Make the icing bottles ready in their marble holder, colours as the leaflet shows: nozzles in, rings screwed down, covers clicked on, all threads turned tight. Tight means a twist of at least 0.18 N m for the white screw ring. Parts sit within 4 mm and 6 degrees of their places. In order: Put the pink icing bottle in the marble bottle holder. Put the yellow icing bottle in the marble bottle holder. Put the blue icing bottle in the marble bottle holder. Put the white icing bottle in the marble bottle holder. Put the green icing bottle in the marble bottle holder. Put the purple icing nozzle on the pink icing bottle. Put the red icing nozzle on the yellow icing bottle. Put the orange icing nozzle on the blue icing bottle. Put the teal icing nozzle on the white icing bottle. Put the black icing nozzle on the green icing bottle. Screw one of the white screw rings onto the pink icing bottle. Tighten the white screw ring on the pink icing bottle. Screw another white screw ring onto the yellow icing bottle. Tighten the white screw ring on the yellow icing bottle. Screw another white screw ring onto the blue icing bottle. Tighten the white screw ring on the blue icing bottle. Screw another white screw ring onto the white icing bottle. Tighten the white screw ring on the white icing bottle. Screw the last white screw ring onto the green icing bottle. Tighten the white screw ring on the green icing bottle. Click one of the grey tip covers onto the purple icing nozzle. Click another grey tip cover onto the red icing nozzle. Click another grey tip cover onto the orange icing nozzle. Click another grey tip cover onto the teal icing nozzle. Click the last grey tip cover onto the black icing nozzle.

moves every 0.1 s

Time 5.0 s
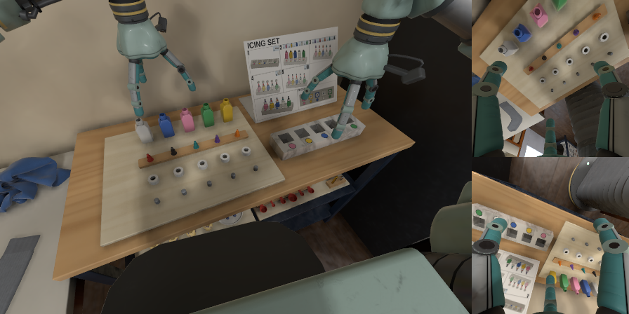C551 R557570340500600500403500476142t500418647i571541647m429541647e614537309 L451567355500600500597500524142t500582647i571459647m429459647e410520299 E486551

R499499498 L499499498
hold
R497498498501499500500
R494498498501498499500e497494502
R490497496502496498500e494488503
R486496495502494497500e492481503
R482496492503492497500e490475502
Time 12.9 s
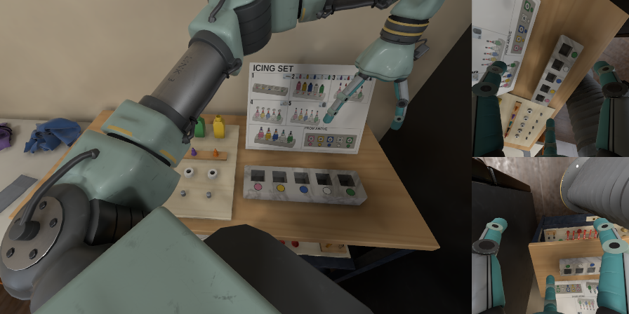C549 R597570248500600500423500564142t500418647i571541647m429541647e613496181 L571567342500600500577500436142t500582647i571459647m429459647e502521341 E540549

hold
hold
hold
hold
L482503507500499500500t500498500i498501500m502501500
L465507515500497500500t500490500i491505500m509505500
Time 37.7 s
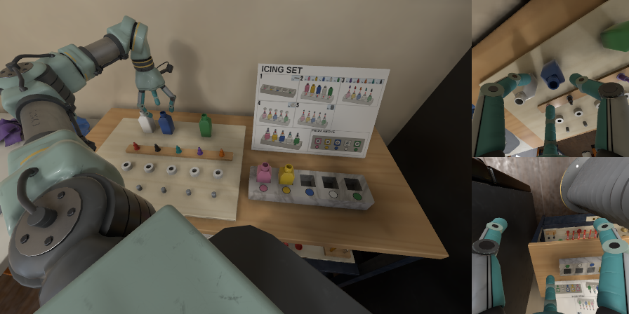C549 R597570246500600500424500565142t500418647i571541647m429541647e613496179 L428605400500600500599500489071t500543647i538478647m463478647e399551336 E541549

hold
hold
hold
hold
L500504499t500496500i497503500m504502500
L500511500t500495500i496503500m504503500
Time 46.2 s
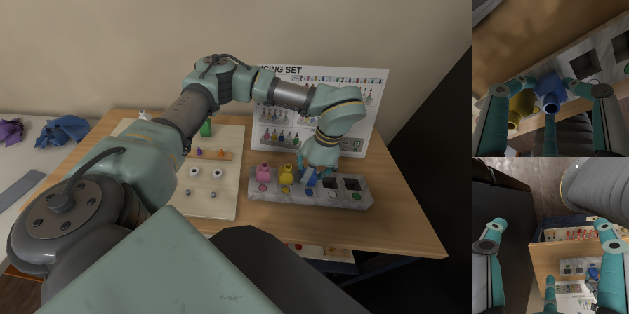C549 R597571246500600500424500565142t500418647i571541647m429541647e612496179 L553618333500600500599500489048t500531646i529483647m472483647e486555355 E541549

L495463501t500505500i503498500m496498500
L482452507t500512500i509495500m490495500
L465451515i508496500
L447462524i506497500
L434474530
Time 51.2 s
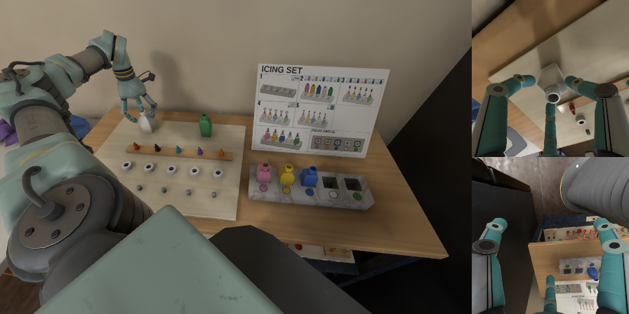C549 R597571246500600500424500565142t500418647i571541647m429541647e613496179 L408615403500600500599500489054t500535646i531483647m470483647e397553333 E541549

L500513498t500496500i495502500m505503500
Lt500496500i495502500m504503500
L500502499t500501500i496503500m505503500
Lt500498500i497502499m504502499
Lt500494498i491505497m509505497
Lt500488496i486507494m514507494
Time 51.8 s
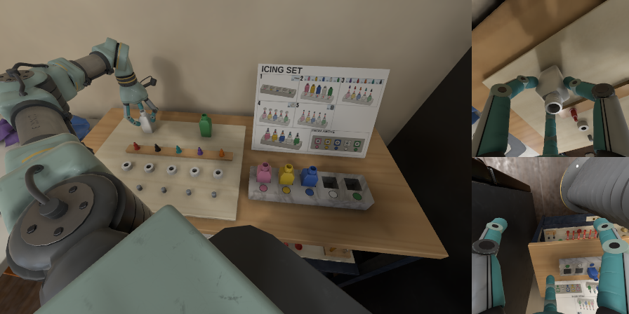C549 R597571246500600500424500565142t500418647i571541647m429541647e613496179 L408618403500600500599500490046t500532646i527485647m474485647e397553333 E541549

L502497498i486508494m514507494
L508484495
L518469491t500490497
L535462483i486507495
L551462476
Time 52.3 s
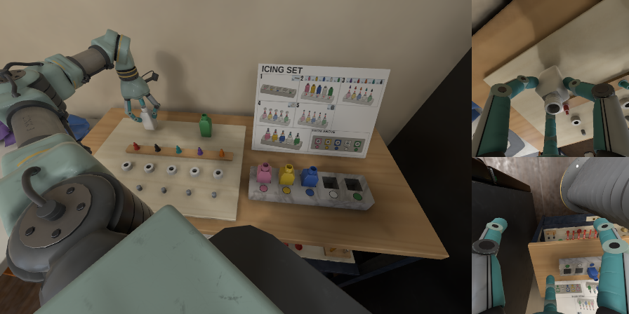C549 R598570246500600500424500565142t500418647i571541647m429541647e613496179 L414611400500600500599500489045t500531646i527485646m474486646e396552332 E541549

L563470470
L569477468
L572484467
L573487466
L574488466
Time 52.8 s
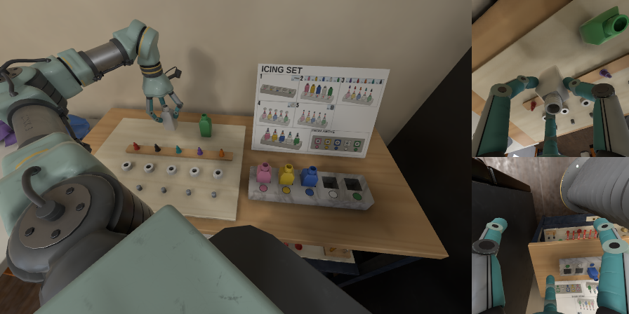C549 R597571246500600500424500565142t500418647i571541647m429541647e613496179 L439604389500600500599500490045t500531646i527485646m474486646e396552332 E541549

Re500500501 L574488465e521492519
L574488465
L574488465
L573488466
L573489466
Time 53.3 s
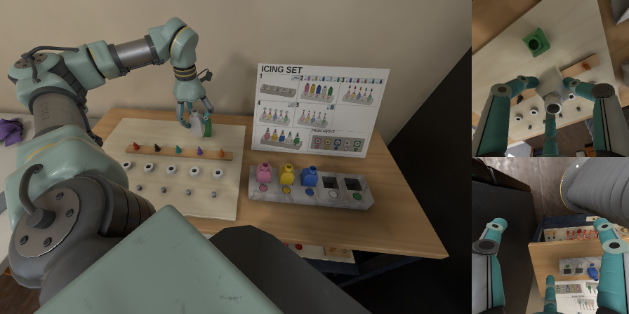C549 R597570246500600500424500565142t500418647i571541647m429541647e612496179 L467600377500600500599500490045t500531646i527485646m474486646e405548340 E541549

L574489466
L574489465
L574489465
L574489465e559486526
L574489466e564486524
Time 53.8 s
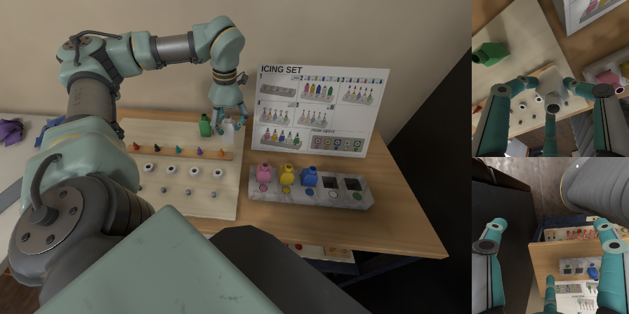C549 R597570246500600500424500565142t500418647i571541647m429541647e612496179 L494597365500600500599500490045t500531646i527485646m474486646e423544351 E541549

L574488466e567487521
L573488466e572490518
L573489465
L573489466
L573489466
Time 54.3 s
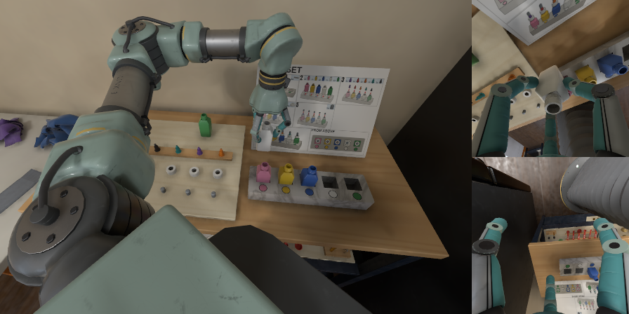C549 R597570246500600500424500565142t500418647i571541647m429541647e612496179 L521593353499600500599501490045t500531646i527485646m474486646e449540357 E541549

L574489466
L573489465
L573490465
L573492466
L572500467
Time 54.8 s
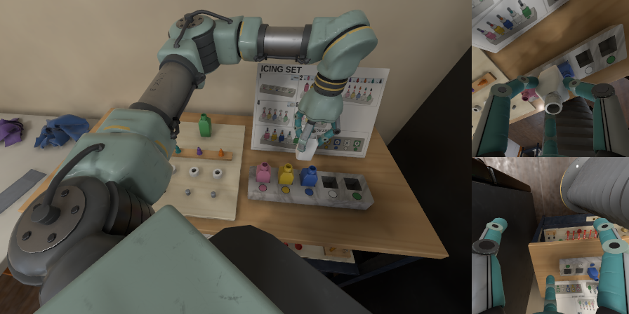C549 R597570246500600500424500565142t500418647i571541647m429541647e612496179 L549590340499600500599501489045t500531646i527485646m474486646e478537356 E541549

L569510468
L560527472i486506495m514506495
L548541477
L531546485
L517543491
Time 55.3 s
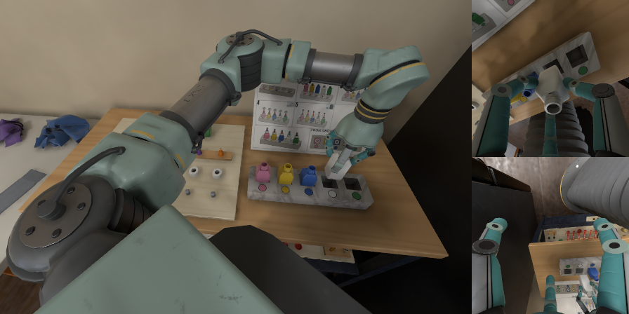C549 R597570246500600500424500565142t500418647i571541647m429541647e611496179 L569602332499600500599501490045t500531646i527485646m474485646e500542349 E541549

L506529496
hold
hold
hold
hold
hold
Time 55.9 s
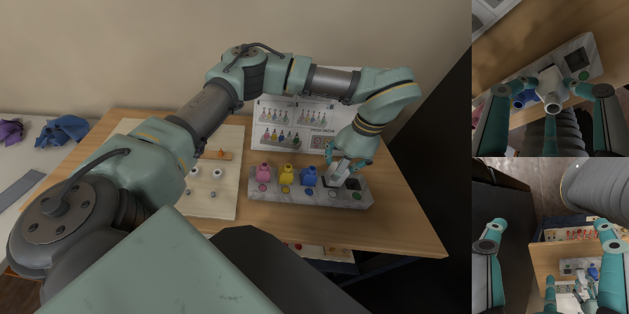C549 R597570246500600500424500565142t500418647i571541647m429541647e611496179 L570608331500600500599500490045t500531646i527485646m474485646e502548349 E541549

hold
hold
L497499501
hold
L497499501
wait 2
L498498500
L497499500
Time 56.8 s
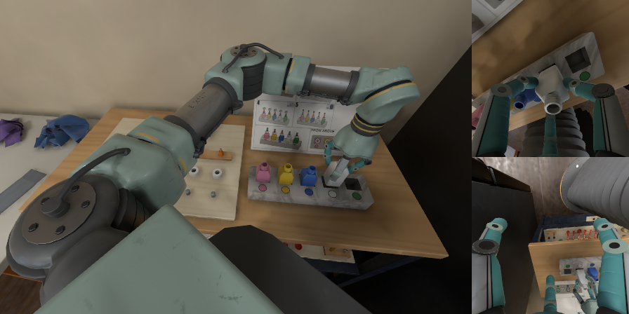C549 R597570246500600500424500565142t500418647i571541647m429541647e611496179 L570608331500600500599500489045t500531646i527485646m474485646e501548349 E541549

L496501500
L495504500
L496506500
L497506500e501509500
L498507500
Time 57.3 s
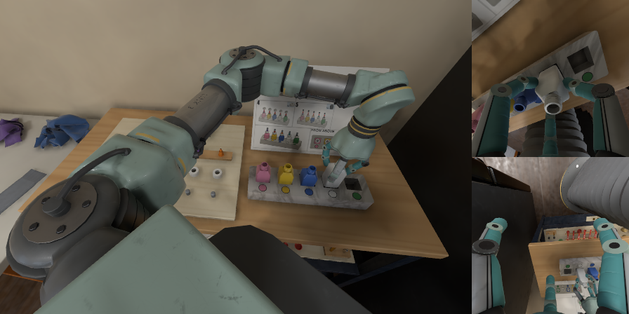C549 R597570246500600500424500565142t500418647i571541647m429541647e611496179 L569610331500600500599500489045t500531646i527485646m474485646e501549349 E541549

L498507499
L498507500
L498506500i485506495m515505495
L498506500
L498507499
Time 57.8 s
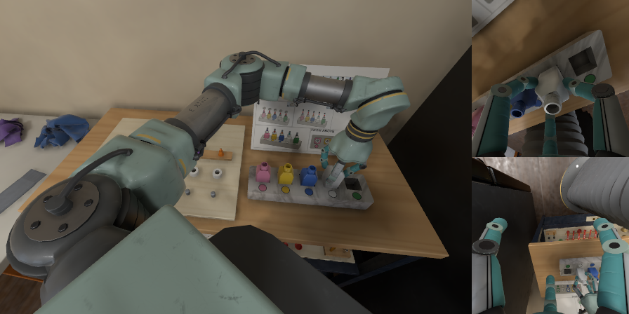C549 R597570246500600500424500565142t500418647i571541647m429541647e611496179 L569613331500600500599500489045t500530646i527485646m474485646e500552349 E541549

L498507499
L498507499
L499507500
L499507500
L498507500
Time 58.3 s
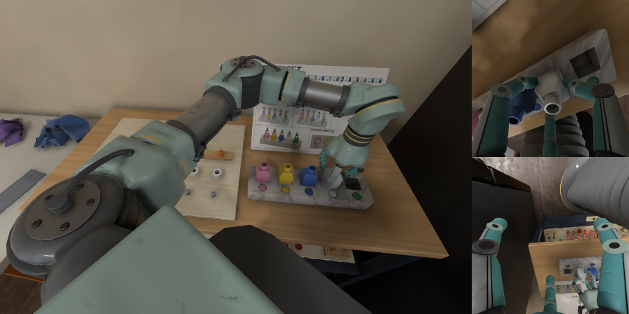C549 R597570246500600500424500565142t500418647i571541647m429541647e611496179 L569616331500600500599500490045t500530646i527485646m474485646e500554349 E541549

L498506500
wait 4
Lt500492497i486505495m513506495
L498498500t500496499i494502498m506503498
Lt500501500i501500500m500499500
L498494500t500502500i502499500m499499500
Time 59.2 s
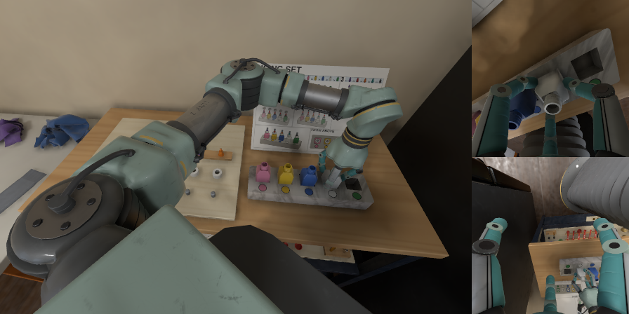C549 R597570246500600500424500565142t500418647i571541647m429541647e611496179 L569618331500600500599500490046t500531646i527484646m473485647e500555349 E541549

L498480500t500503500i502499500m498498500
L496464501t500503500i503498500m497498500
L484453509t500510500i508495500m491495500
L469451518i508495500m491495500
L452461529
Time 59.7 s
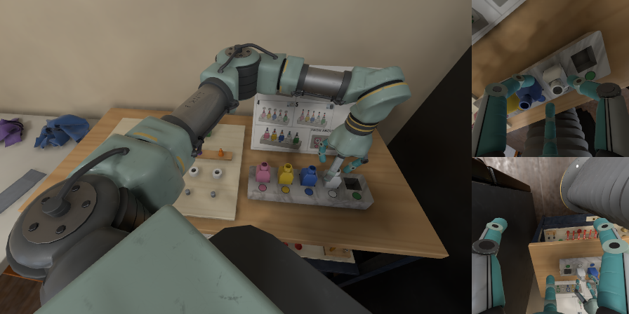C549 R597570246500600500424500565142t500418647i571541647m429541647e611496179 L566607333500600500599500490063t500541646i534480647m466480647e497547351 E541549

L441472536m496498500
L434484541
L431492542
L431496543e431500512
L430498542e431501508
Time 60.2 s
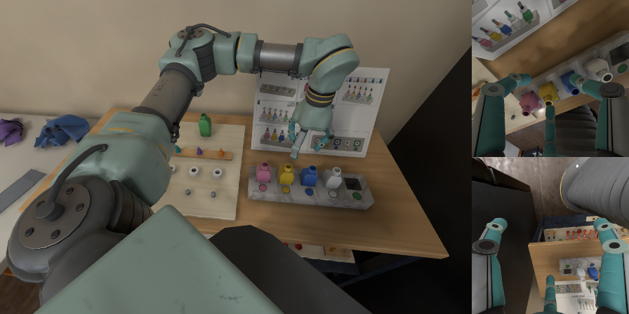C549 R597570246500600500424500565142t500418647i571541647m429541647e612496179 L543600348500600500599500490070t500543646i537479647m463478647e473542357 E541549

L431498542e432502504
L430498542
L430498542
L430498543
L430498543
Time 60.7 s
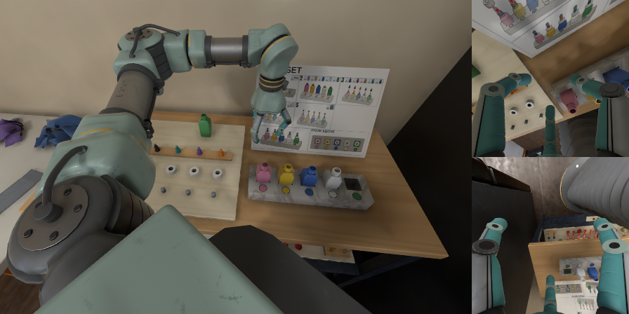C549 R597570246500600500424500565142t500418647i571541647m429541647e612496179 L518600364500600500599500489070t500543646i537479647m463478647e447543357 E541549

L431498543
L431498542
L431498542
L431499542
L431499542
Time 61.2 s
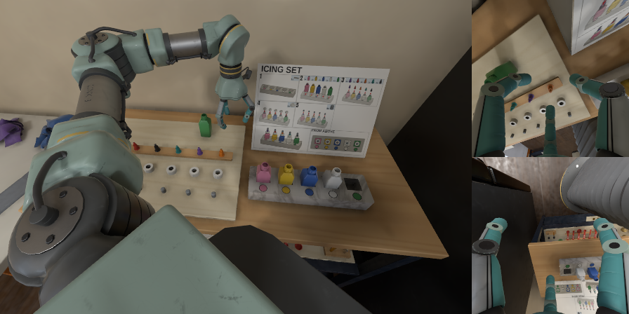C549 R597570246500600500424500565142t500418647i571541647m429541647e612496179 L493600380500600500599500490070t500543646i537479647m463478647e428543352 E541549

L432501541
L435504539
L446510532
L459515523
L476513514
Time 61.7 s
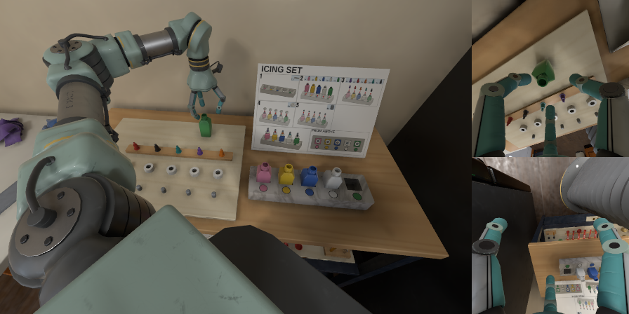C549 R597570246500600500424500565142t500418647i571541647m429541647e612496179 L471602394500600500599500489070t500543646i537479647m463478647e417546348 E541549

L488508506
hold
hold
hold
hold
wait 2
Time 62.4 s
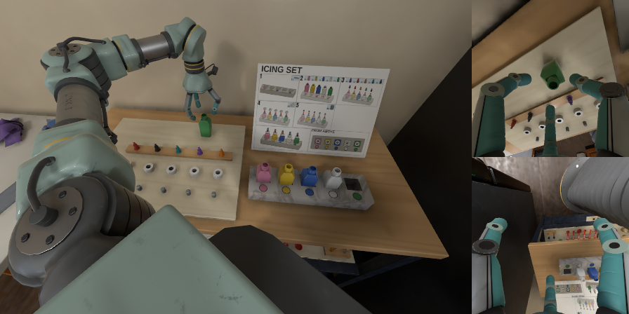C549 R597570246500600500424500565142t500418647i571541647m429541647e612496179 L467605396500600500599500490070t500543646i537479647m463478647e416547347 E541549

L501498498
L502498497
hold
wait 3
L500504499t500496501i496502500m504503500
L500510500
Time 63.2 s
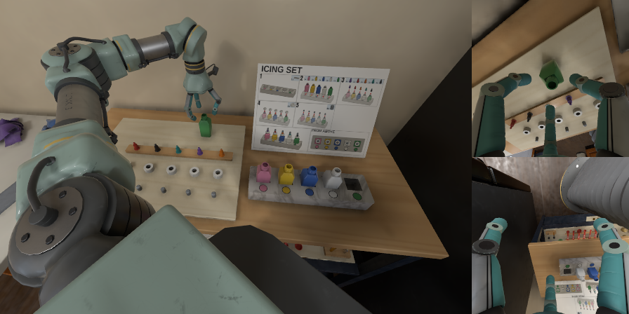C549 R597570246500600500424500565142t500418647i571541647m429541647e612496179 L468605396500600500599500489069t500542646i537479647m463479647e416547347 E541549

L499520500t500496500i496503500m504503500
L499527499t500495500i496503500m505502500
L499530499t500494500i496503500m505502500
L500528499i496502500m505502500
L500521499t500495500i496502500m505503500
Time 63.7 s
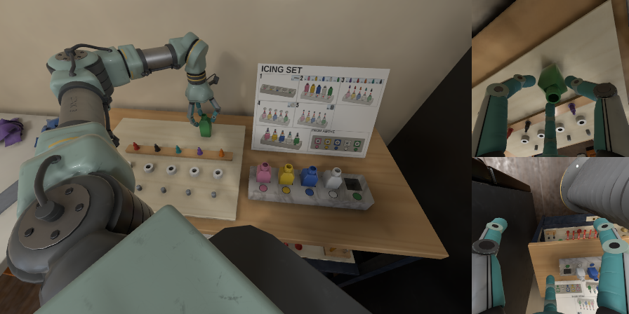C549 R597570246500600500424500565142t500418647i571541647m429541647e612496179 L468614396500600500599500490053t500534647i531483647m470482647e417550348 E541549

L500513499t500495500i496502500m505503500
L500506498t500495500i496502500m505503500
Lt500500499i496502500m500501500
Lt500497499i496502499m504502499
Lt500493498i491505497m510505497
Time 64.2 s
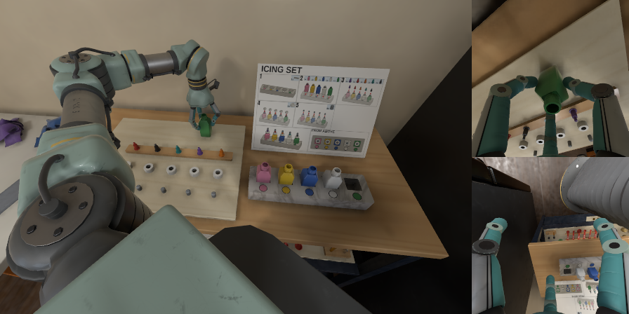C549 R597570246500600500424500565142t500418647i571541647m429541647e612496179 L468618396500600500599500489047t500531646i528484647m473485647e417551348 E541549

Lt500488497i486508495m515508494
L500496498i486508494m515508494
L503482496t500489496
L509465492
L523454483
L538452472t500490497
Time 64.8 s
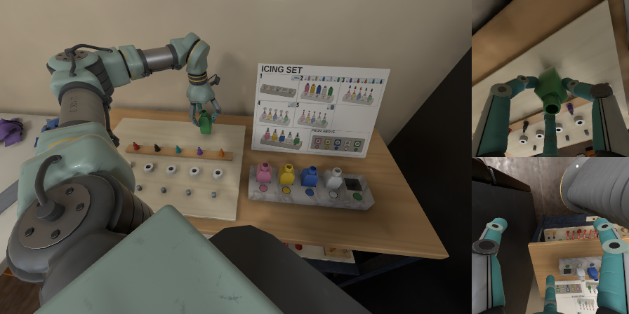C549 R597570246500600500424500565142t500418647i571541647m429541647e612496179 L469613395500600500599500490043t500529646i527486646m474485647e417549347 E541549

L551459462
L558468456
L562477453i486506495m515507494
L564484453e539489515
L565487453
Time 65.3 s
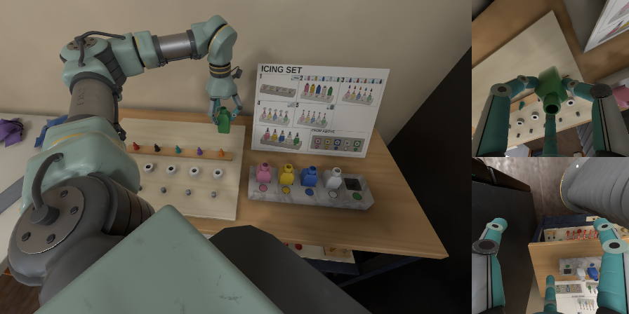C549 R597570246500600500424500565142t500418647i571541647m429541647e612496179 L490600380500600500599500490043t500529646i527486646m474485646e425544352 E541549

L566489453
L567489454
L568489454
L568489456i485505495
L569489457
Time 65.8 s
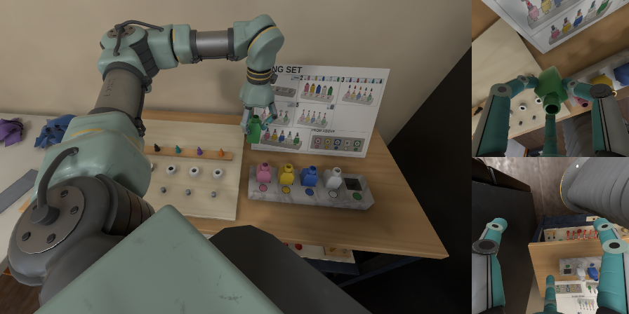C549 R597570246500600500424500565142t500418647i571541647m429541647e612496179 L515596364500600500599500490043t500528646i527486646m474485647e445541357 E541549

L569490458
L570489459
L570489461
L571489462t500491497m516506494
L571489464
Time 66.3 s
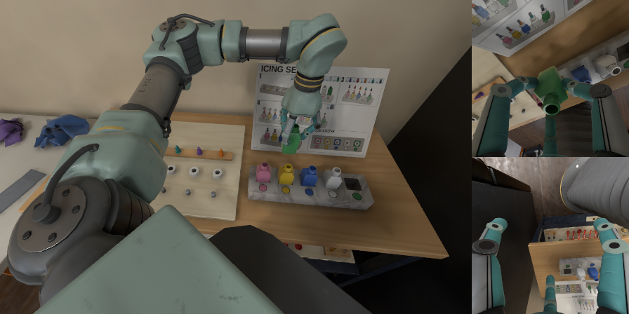C549 R597570246500600500424500565142t500418647i571541647m429541647e612496179 L541593349499600500599501490043t500528646i526485646m474485647e471538357 E541549

L572489464
L572490466
L573491467
L572499468
L570509470
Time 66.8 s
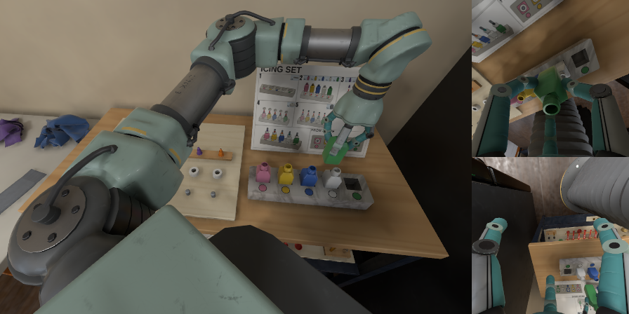C549 R597570246500600500424500565142t500418647i571541647m429541647e611496179 L568590337499600500599501490043t500528646i527485646m474485647e499536348 E541549

L560526474
L548541480
L531547487
L516544493i484505495m516506494
L506530496
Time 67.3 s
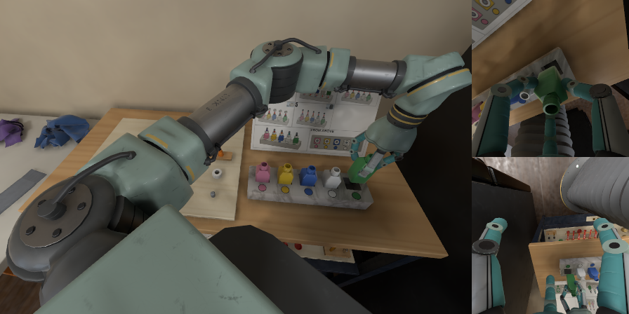C549 R597570246500600500424500565142t500418647i571541647m429541647e611496179 L586603330499600500599501490043t500528646i527485646m474485647e516544339 E541549

hold
hold
hold
hold
hold
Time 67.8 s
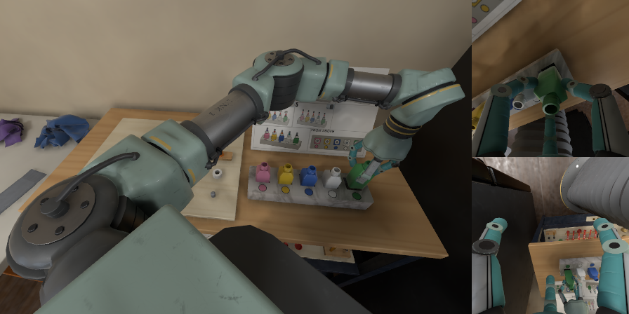C549 R597570246500600500424500565142t500418647i571541647m429541647e611496179 L587608329500600500599500489043t500528646i527485646m474485647e517547339 E541549

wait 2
L497498501
L496498502
hold
Lt500493497i483505494m516506494
hold
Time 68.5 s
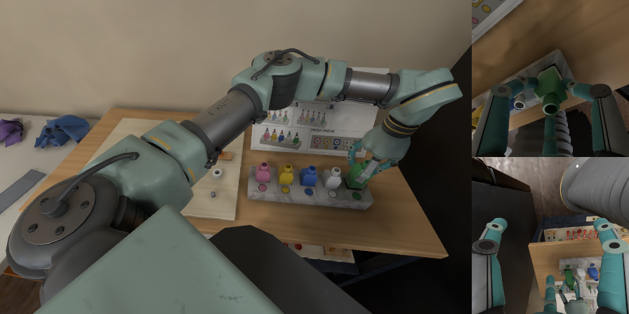C549 R597570246500600500424500565142t500418647i571541647m429541647e611496179 L586608330500600500599500490043t500528646i527485646m474485647e516547339 E541549

hold
L498499499
L499501499
L499503499
L499505499e504509498
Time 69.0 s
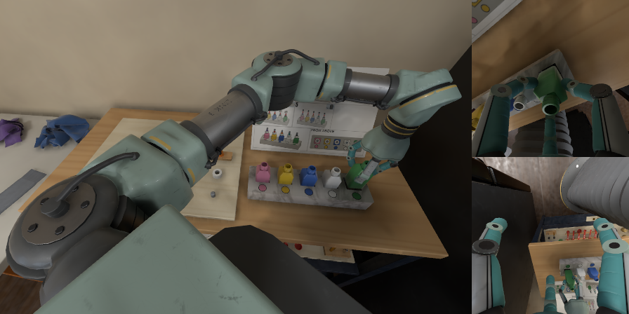C549 R597570246500600500424500565142t500418647i571541647m429541647e611496179 L586609330500600500599500490043t500528646i526484646m474484647e516547339 E541549

L499506499
L498507499
L498507499
L498507499
L498506500
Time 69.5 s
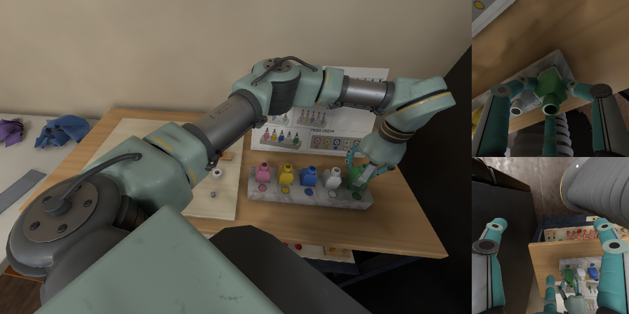C549 R597571246500600500424500565142t500418647i571541647m429541647e611496179 L586612329500600500599500490043t500528646i526484646m474484647e516550339 E541549

L498506500t500494498m517505494
L498507500
L498507500
L499507500
L499507500
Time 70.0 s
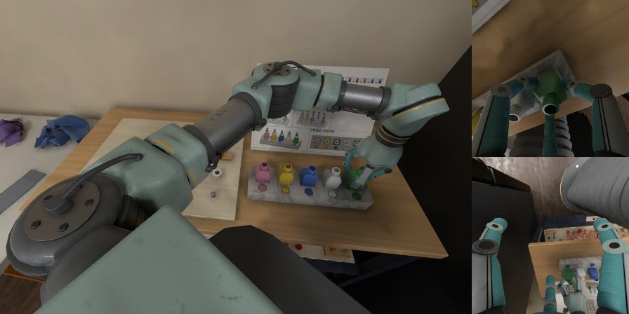C549 R597571246500600500424500565142t500418647i571541647m429541647e611496179 L586615330500600500599500490043t500528646i527484646m474484647e516552339 E541549

L499506499
L498506499
L498506499
hold
L498502500
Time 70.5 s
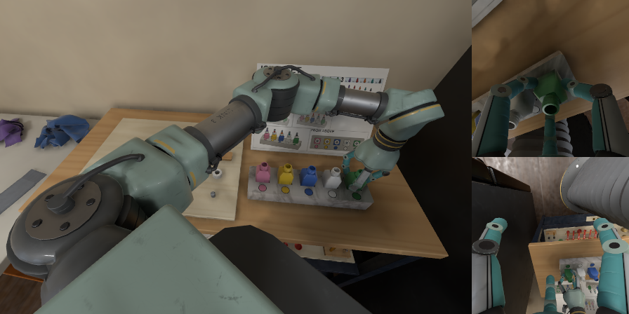C549 R597571246500600500424500565142t500418647i571541647m429541647e611496179 L586618329500600500599500489043t500528646i527484646m474484647e516554339 E541549

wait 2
Lt500495499i486504495m514505495
Lt500498499i494501498m506502498
L498498500t500501500i501500500m499500500
L498496500t500502500i502499500m499499500
L498487500t500503500i502499500m498498500
L499477500t500504500i503498500m497498500
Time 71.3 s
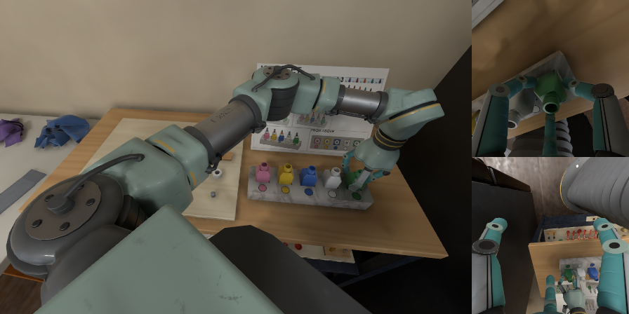C549 R597571246500600500424500565142t500418647i571541647m429541647e611496179 L586617330500600500599500490049t500531646i529483646m471483647e516554339 E541549

L499466500m497498500
L499460499i501499500m498499500
L498461499t500502500
L498466499t500502500
L498476500
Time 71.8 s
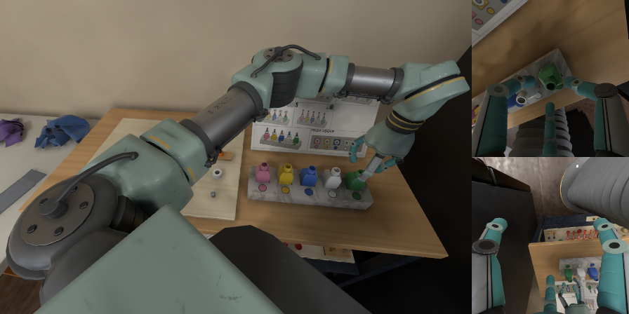C549 R597570246500600500424500565142t500418647i571541647m429541647e611496179 L586604330500600500599500490055t500535646i531482646m469482647e516545339 E541549

Li501500500
hold
Lt500501501
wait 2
B498496500
B493485500
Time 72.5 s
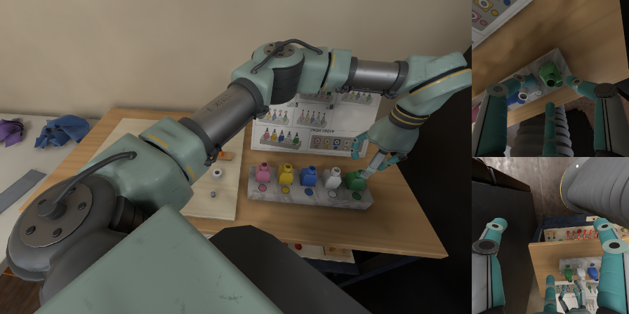C549 R597570246500600500424500565142t500418647i571541647m429541647e612496178 L587602329500600500599500489056t500536647i531482646m469482647e516543338 E541549

B485471500
B479459500
B477454500
B479457500
B485469500
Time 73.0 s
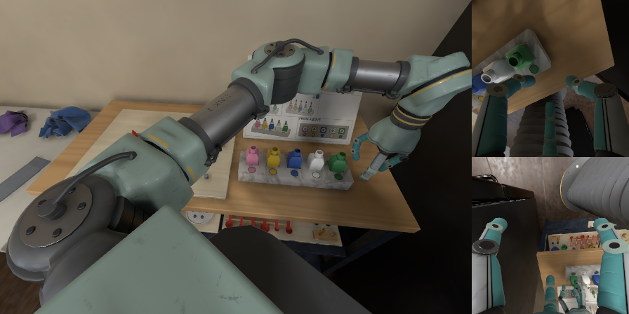C549 R597571246500600500424500565142t500418647i571541647m429541647e611496180 L586601329500600501599500489056t500536647i531482646m469482647e516543340 E541549

B493485500
L494502510
hold
hold
hold
